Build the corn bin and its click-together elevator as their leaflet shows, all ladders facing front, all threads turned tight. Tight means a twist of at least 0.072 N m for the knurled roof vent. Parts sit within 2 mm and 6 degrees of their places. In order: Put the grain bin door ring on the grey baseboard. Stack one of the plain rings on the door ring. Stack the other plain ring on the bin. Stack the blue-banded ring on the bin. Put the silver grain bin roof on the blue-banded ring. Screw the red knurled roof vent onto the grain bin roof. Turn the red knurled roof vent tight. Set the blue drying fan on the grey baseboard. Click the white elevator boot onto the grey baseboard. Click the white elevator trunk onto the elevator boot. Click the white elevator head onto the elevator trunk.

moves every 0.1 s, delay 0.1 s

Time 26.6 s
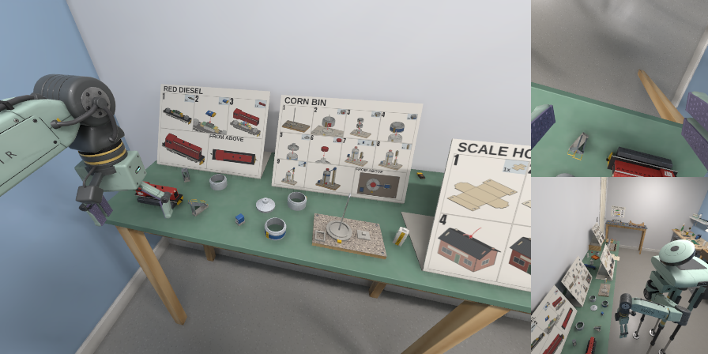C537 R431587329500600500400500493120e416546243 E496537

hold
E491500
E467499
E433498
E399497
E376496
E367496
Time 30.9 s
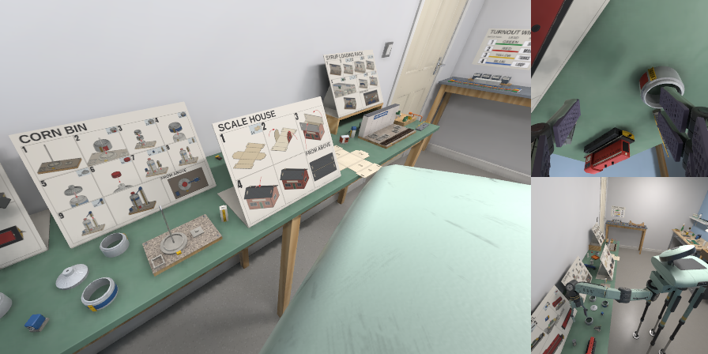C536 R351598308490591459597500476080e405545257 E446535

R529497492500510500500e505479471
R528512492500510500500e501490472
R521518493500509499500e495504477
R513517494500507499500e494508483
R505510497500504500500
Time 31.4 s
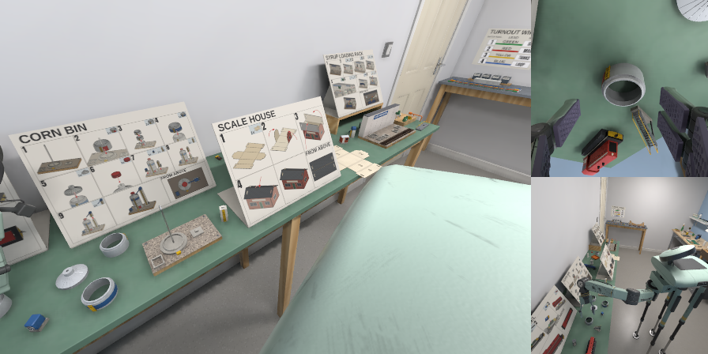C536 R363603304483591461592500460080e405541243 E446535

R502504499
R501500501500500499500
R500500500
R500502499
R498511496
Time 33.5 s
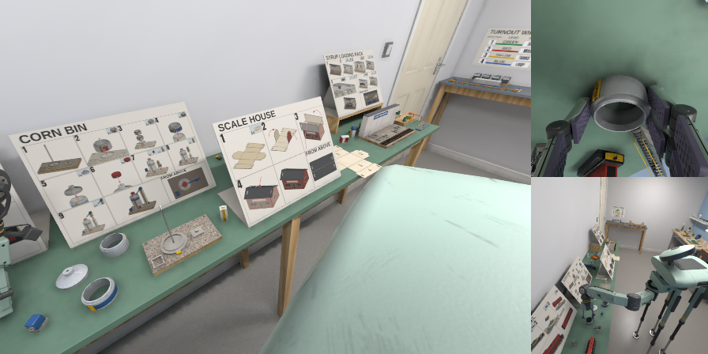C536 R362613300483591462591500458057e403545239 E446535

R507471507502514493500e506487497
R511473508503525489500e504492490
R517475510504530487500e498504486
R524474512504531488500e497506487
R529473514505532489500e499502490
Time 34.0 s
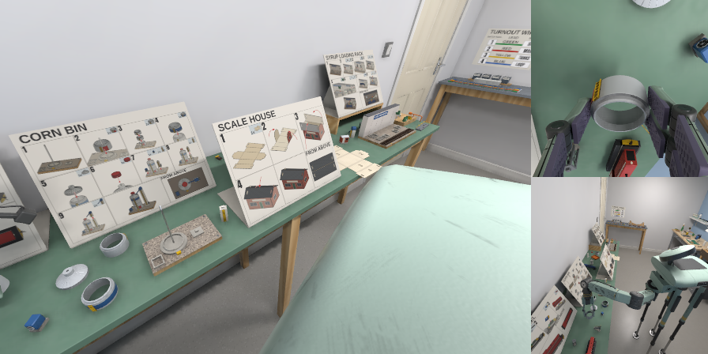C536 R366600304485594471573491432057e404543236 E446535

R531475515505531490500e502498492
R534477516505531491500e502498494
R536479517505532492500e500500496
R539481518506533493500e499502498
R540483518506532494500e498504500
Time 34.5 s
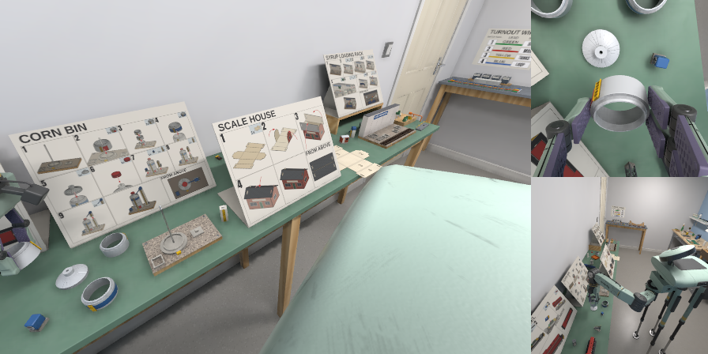C536 R384587312489599488520490402057e405542232 E446535

R540485518506532495500e498505502
R540485518507532496500e497506504
R540485519507532498500e496507506
R541485519508533499500e496507509
R540487519508532500500e496508510
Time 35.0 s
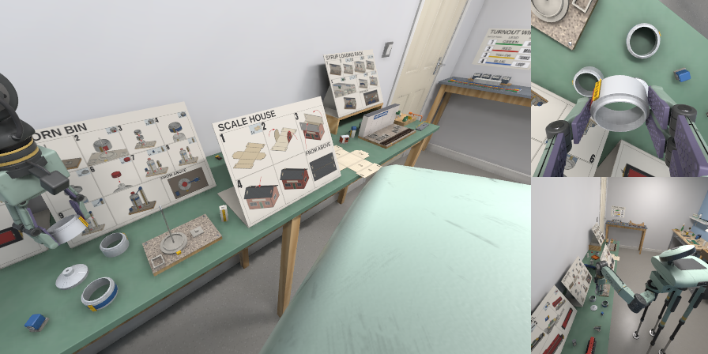C536 R407577323494600507455504411057e403546234 E446535

R540487518508532500500e496509512
R540488518508533502500e496509514
R539488518509533503500e499503511
R538490517510532504500e499503510
R534493516510531505500e498506511
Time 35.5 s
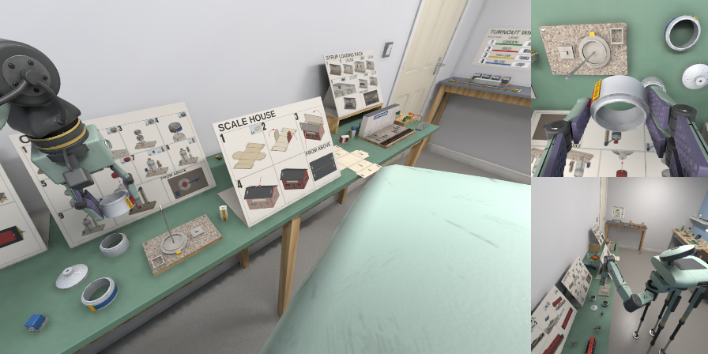C536 R428571333500597524412511453057e402548240 E446535

R530497514510531507500
R524502512510530508500
R515511507510527507500
R507522503508522506500
R502533501505513503500e492528491
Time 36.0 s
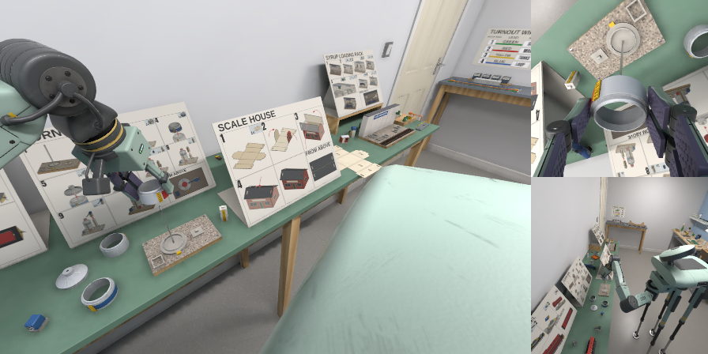C536 R440573339505592540400502506057e398559243 E446535

R500540500
R500543500500500500500
R500543500
R500535500e497519494
R500526499e498512493
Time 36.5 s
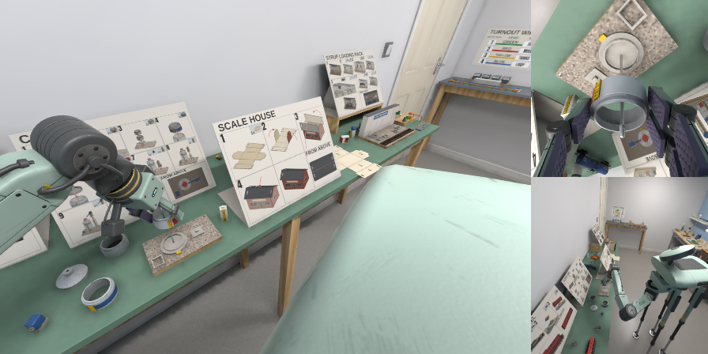C536 R441592339506591542401500513057e396570240 E446535

R500514499
hold
hold
hold
R499507498
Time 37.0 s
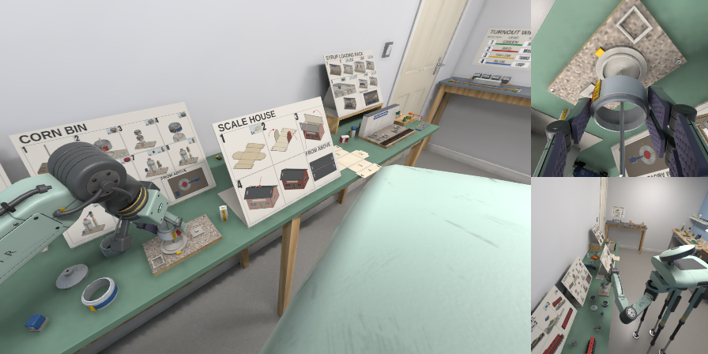C536 R441599339506591542401500513057e396573238 E446535

R498514497499499500500
R498517498
R499514499
R500511499
R500507500
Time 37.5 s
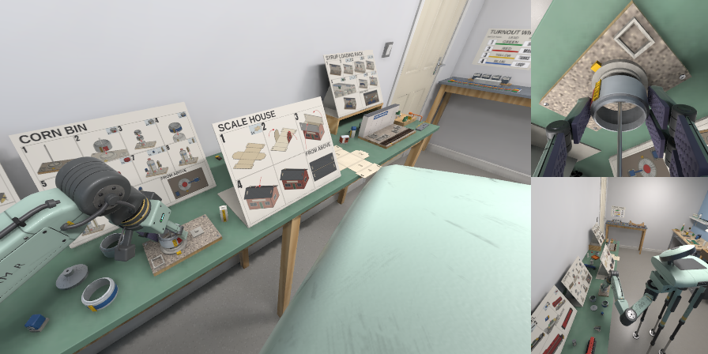C536 R440606338505591541401500512057e395577237 E446535

R500504500
R500503500
R500503500
R500503500
R500503500
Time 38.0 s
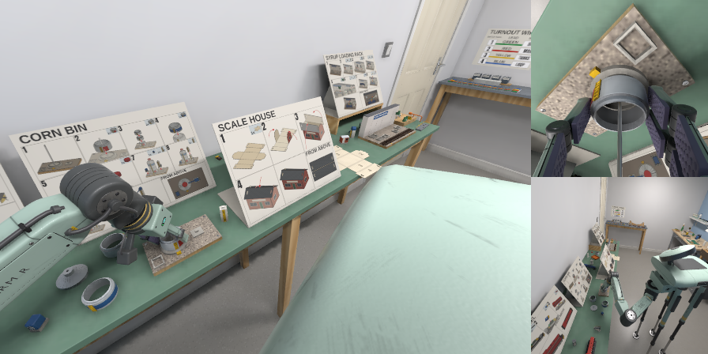C536 R440608338505591541401500512057e395578237 E446535

R500503500
R500502500
R500502500
hold
hold
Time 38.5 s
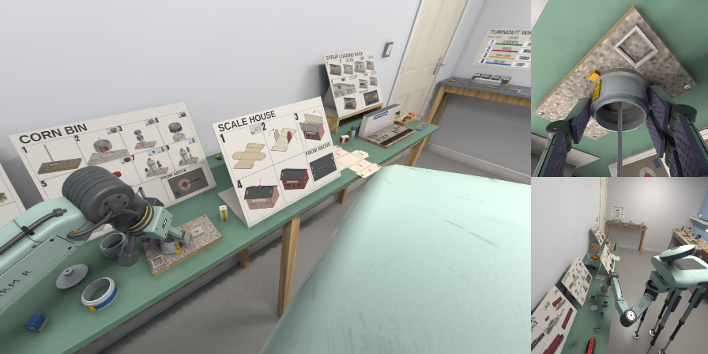C536 R440609338505591541401500512057e395579237 E446535

R500501500500500500512
hold
hold
hold
hold
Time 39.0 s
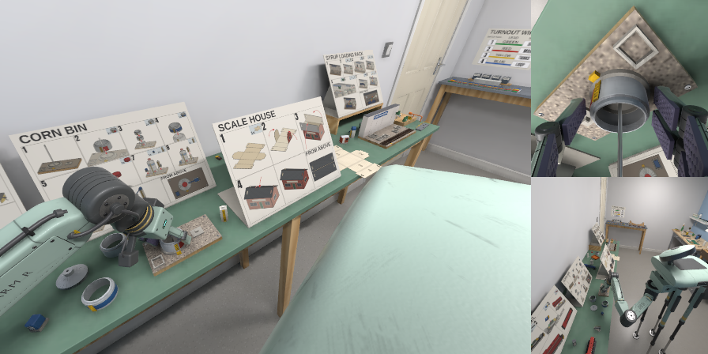C536 R440609338505591541401500512069e395579237 E446535

hold
R499488495
R498477489e501488492
R493469485497502501500e502480493
R487470486494504503511e502478496
R476472489491505504500e502478499
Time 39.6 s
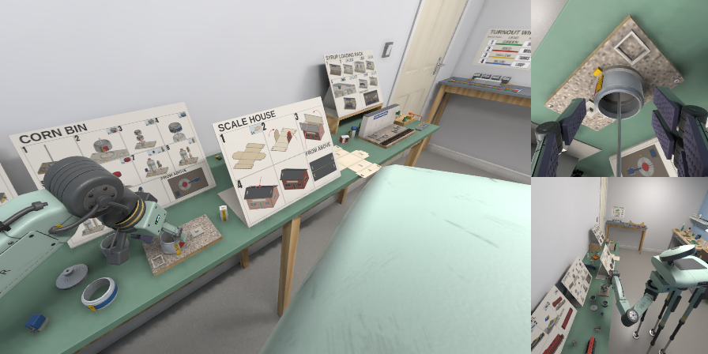C536 R438599333505592539401499514069e396572234 E446535

R466477494490506504500e502482504
R458486502490506503500e502486509
R454496509489506503500e502488516
R455509513489506503500e501494520
R457518514488506503500e501497522
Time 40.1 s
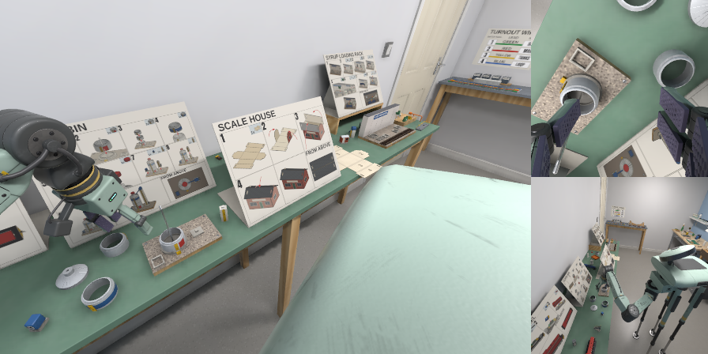C536 R421591332503597524403497524080e397566237 E446535

R463526512488505503500e503490520
R470528510489505503500e504488519
R479524506491505503500e503494517
R490518503493504502500e502499513
R496511501e501500508
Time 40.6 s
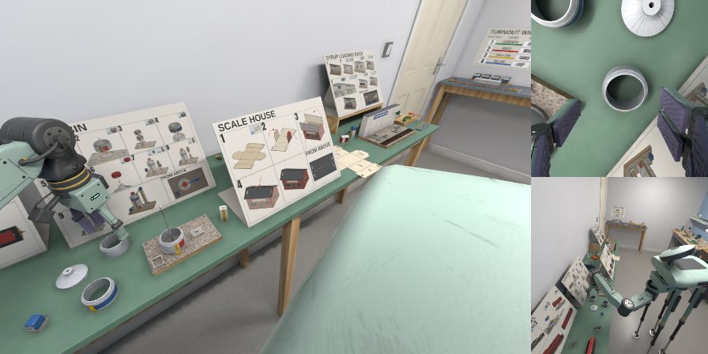C536 R403603338501600504406500534080e398563248 E446535

Re500501503
R500501500500500501500
hold
hold
hold
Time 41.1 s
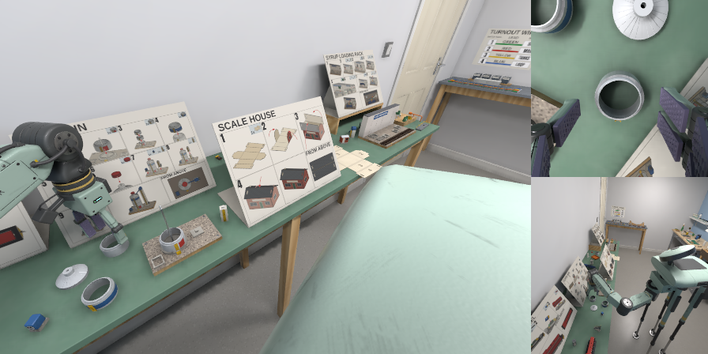C536 R402605338500600500407500536080e398563250 E446535

R500509500
R500518500
R500521500
R499517500
R500510500
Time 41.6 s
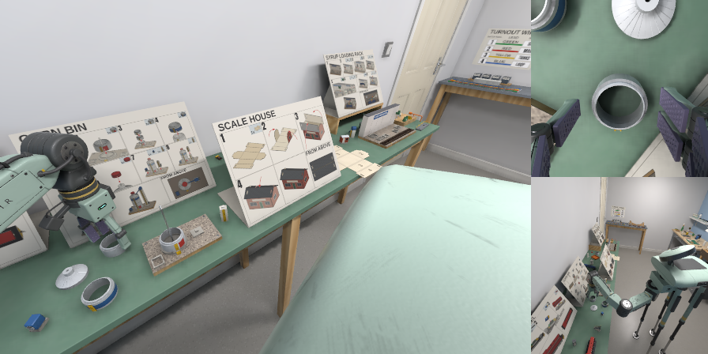C536 R403611338500600500407500536080e397566249 E446535

hold
hold
R500500500500500500475
hold
hold
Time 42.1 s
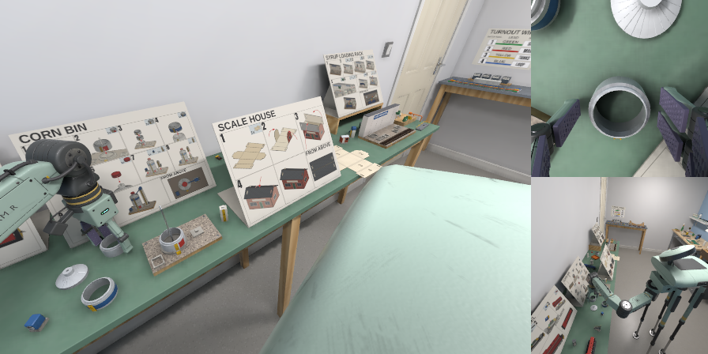C536 R402614338500600500407500536077e397568249 E446535

hold
hold
hold
hold
hold
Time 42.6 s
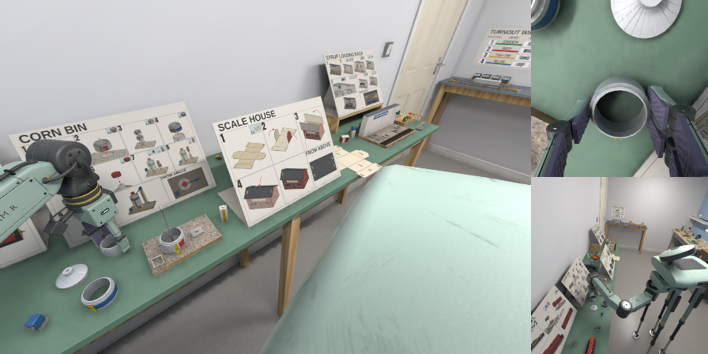C536 R402614338500600500407500536056e397568249 E446535

R500487500500501500500e502490500
R500475500500505500500
R505469500500518500500e503485501
R510471500500530500500e505477501
R516470500500536500500e506476502
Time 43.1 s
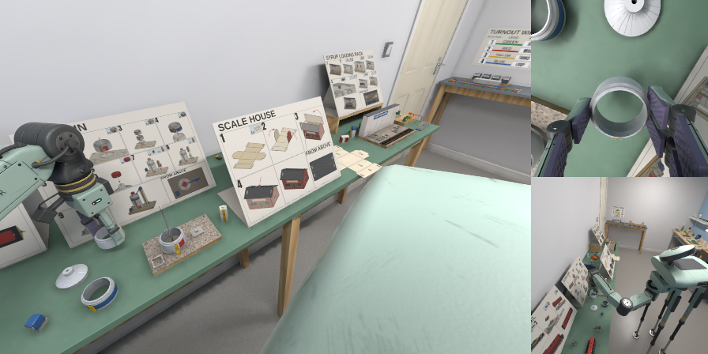C536 R404604338500600500414500552056e398563250 E446535

R520469500500537500500e505485505
R523467501500537500500e505489509
R524466501500537500500e506488512
R526465500500537500500e506489512
R527466500500537500500e508482510
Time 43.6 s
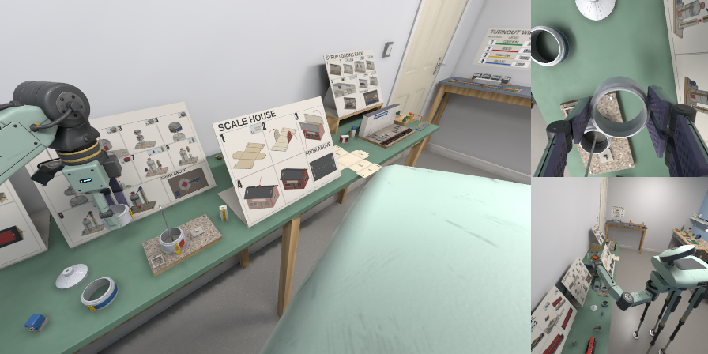C536 R415587338500600501466499594056e401554253 E446535

R527468500499537500500e510478507
R528471500499537500500e510482512
R530478501500537500500e507493514
R532484501500537500500e505499516
R532493501500536499500e503502515
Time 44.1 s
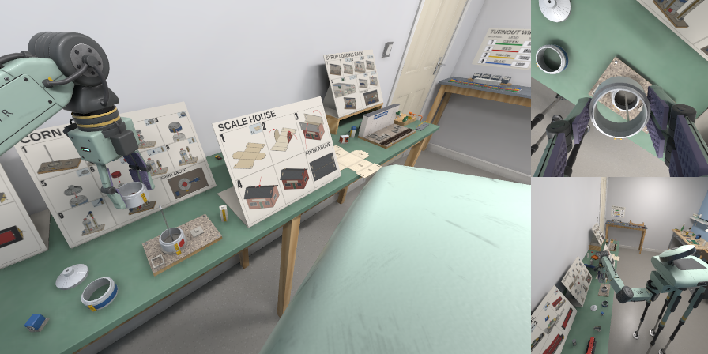C536 R432571339499600500540500592056e406546260 E446535

R527502501499534499500e504496508
R518514501500528500500e500501502
R508524500500520500500e495512500
R502535500500511499500e491520498
R499541500e490522496
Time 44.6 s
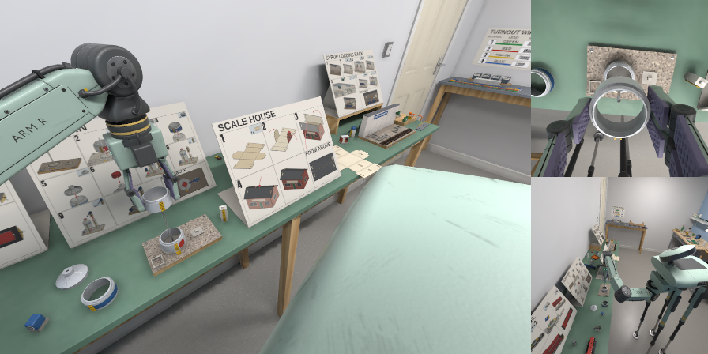C536 R440578339500600500575500566056e406548262 E446535

R500542500e492516494
R500541500e495506490
R500534500e497503492
R500526499e497505495
R500513499e498505498
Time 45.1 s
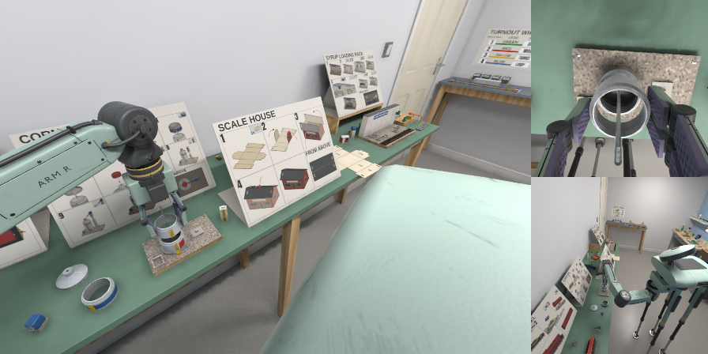C536 R440599339500600500575500566056e402554259 E446535

R500504500
hold
hold
R500501499500500501500
R500502498
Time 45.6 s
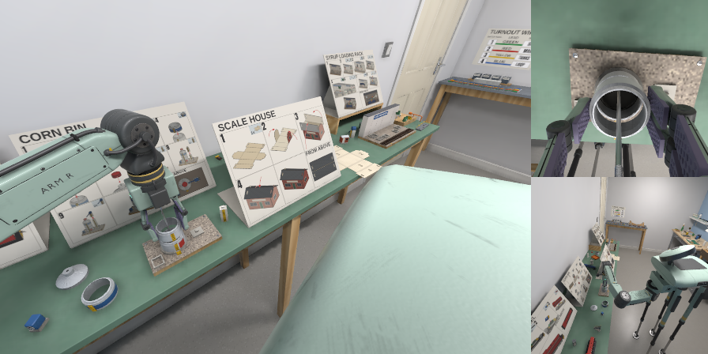C536 R440601339500600500575500566056e402556259 E446535

R500503499
R500503500
R500503500
R500503500
R500503500
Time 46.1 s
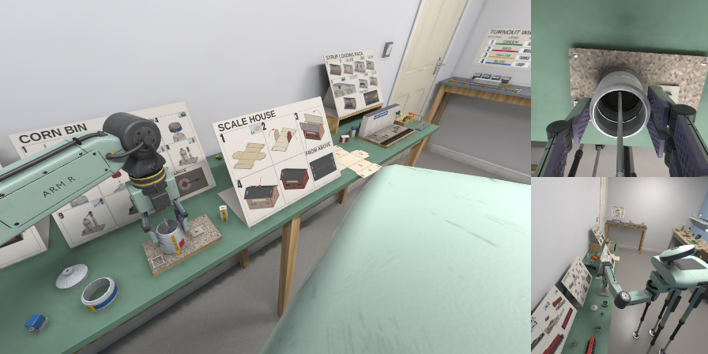C536 R440602339499600500575500566056e401556259 E446535

R500503500
R500503500
hold
R500501500
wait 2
R500501500500499500513
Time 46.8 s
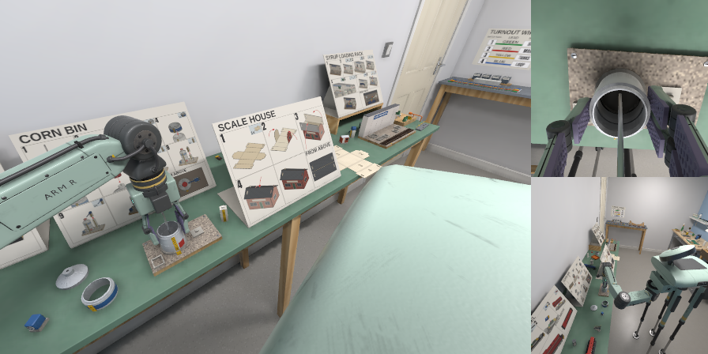C536 R440604339500600500575500566056e401557259 E446535

hold
hold
hold
hold
hold
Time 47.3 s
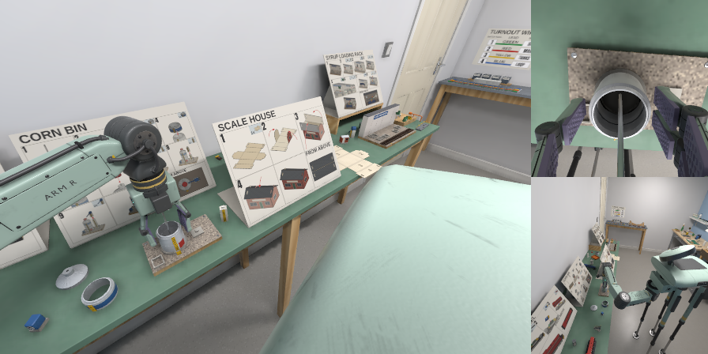C536 R440604339500600500575500566069e401557259 E446535

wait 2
R500485500
R501471498e505484499
R505465488500501500500
R508466477500501500511
R509468465
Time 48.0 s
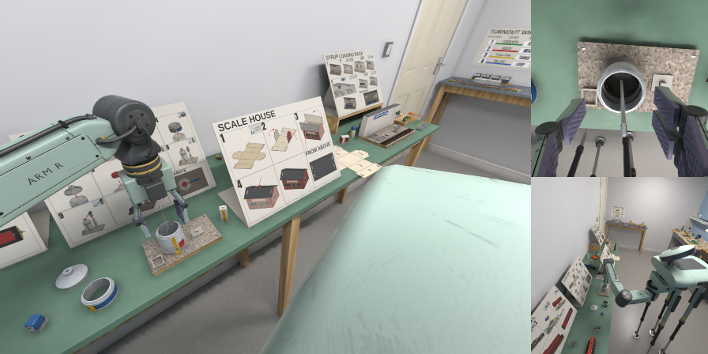C536 R442590334499600500575500566071e403551255 E446535

R509471457e500487468
R507472453e500488464
R505472453499501499500e501491464
R504473455
R503475457
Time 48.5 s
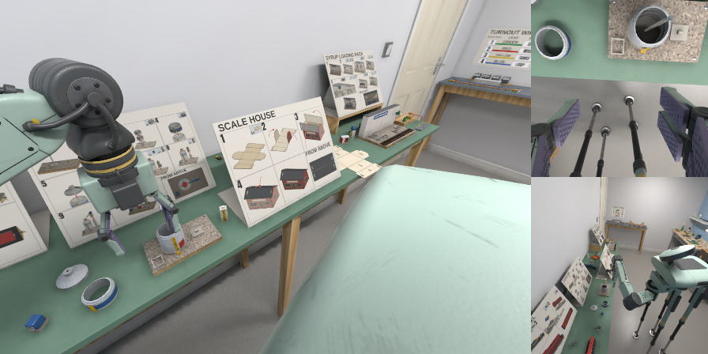C536 R446577313500600501576499565080e403546241 E446535

R502479465
R501486476
R501493488e502496491
hold
hold
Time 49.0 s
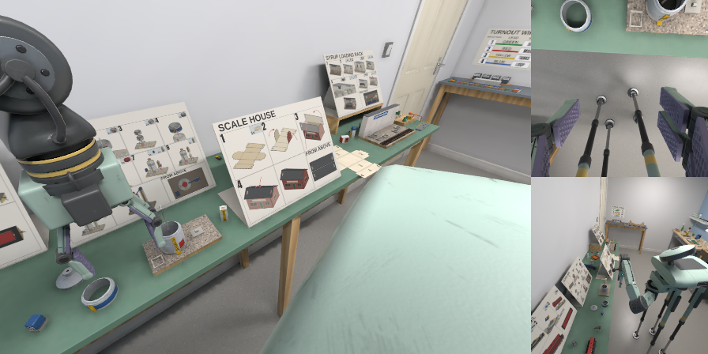C536 R447569299500600501576500565080e404545229 E446535

hold
hold
B500499500
B500497500
B500495499
B500494499
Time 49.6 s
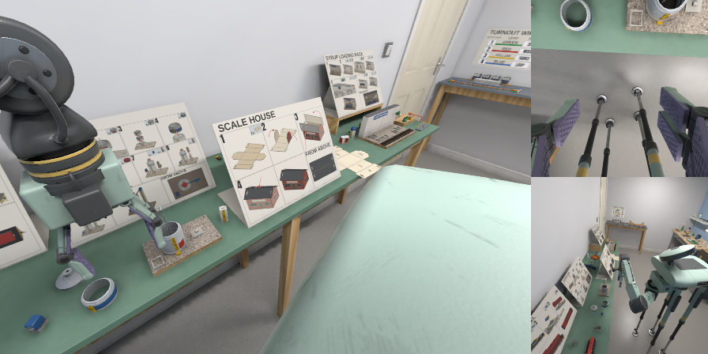C536 R447569299500600500576500565080e404545230 E446535

B499492498
B499490498
B499488498
B500486498
B500484497
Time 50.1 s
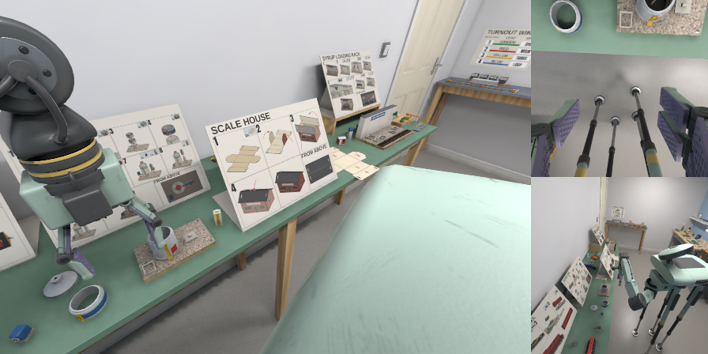C536 R447569299500600500576500565080e404545229 E446535

B499483497
B499481497
B499479497
B499478496
B499476496
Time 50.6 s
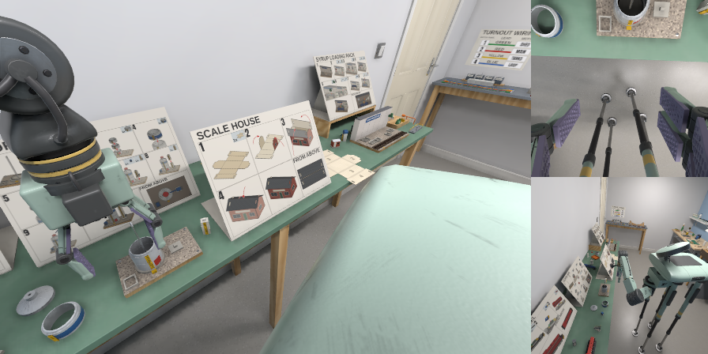C536 R447569300500600500576500565080e404545229 E446535

B499475496
B498473495
B498471495
B498470495
B499468495
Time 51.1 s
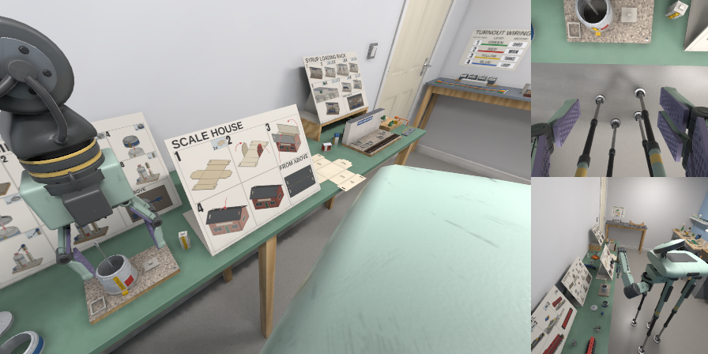C536 R447569299500600500576500565080e404545229 E446535

B499467494
B498465494
B498464494
B498463494
B498462493
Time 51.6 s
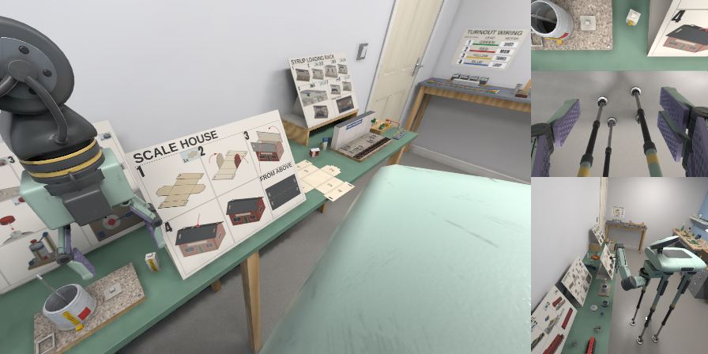C536 R447569300500600500576500565080e405545231 E446535

B498460493
B498459493
B498459493
B498458493
B498457493
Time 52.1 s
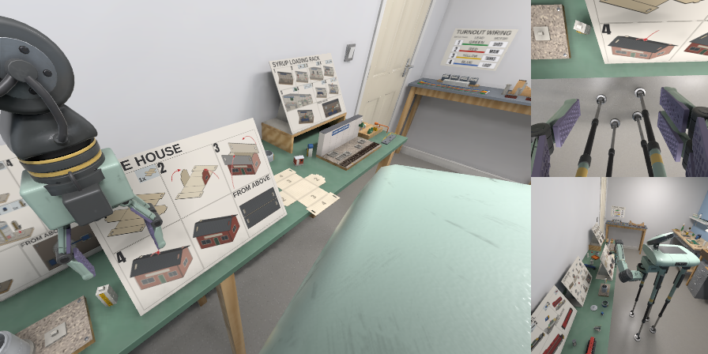C536 R447569300500600500576500565080e405545232 E446535

B498456493
B497455492
B497455492
B498454492
B498454492
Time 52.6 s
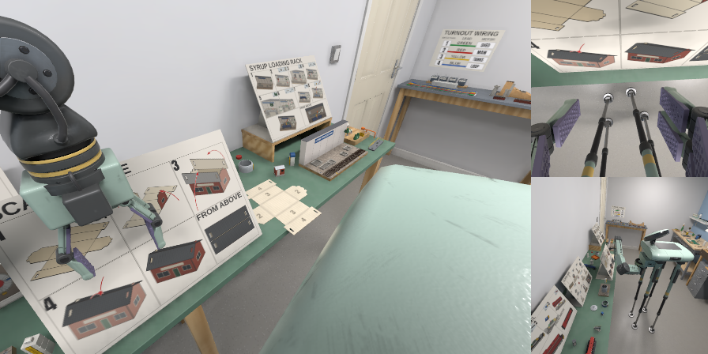C536 R447569299500600500576500565080e405545232 E446535

B498453492
B497452492
B497453492
B497452492
B498452492
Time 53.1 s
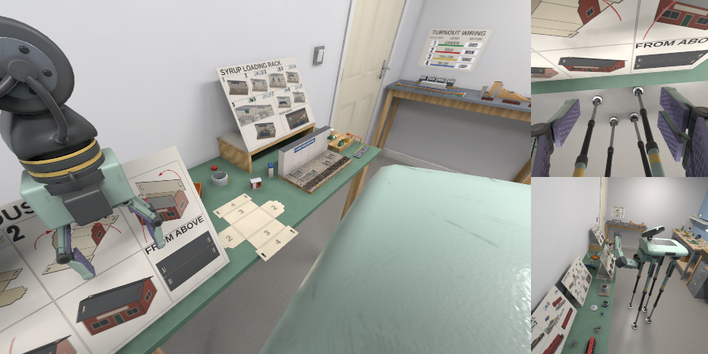C536 R447569300500600500576500565080e404545229 E446535

B498452492
B498452492
B497452492
B497452492
B497452492
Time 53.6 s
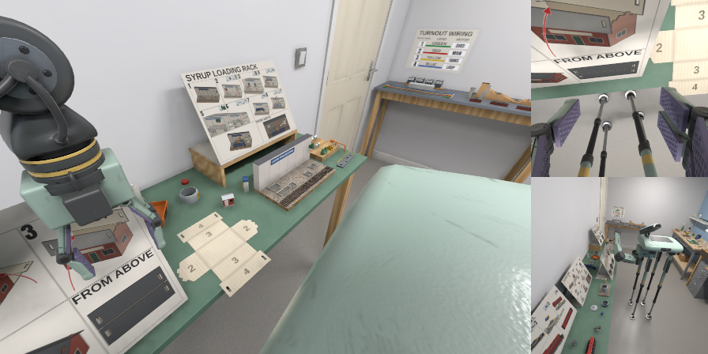C536 R447569299500600500576500565080e404545229 E446535

B498452492
B498454492
B498454492
B497455492
B497454492
